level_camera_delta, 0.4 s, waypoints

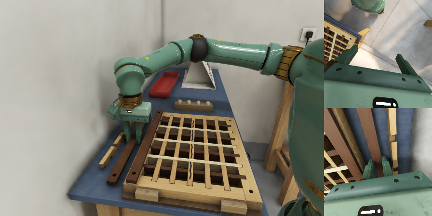R -90 351 531, 0 100 0, -99 0 17, 23. L 263 140 165, 0 100 0, 18 0 -98, 110. Base. Camera 361, 0 42 91, 100 0 0

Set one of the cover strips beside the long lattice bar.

R501507500500500500511 L500500500 B500500500
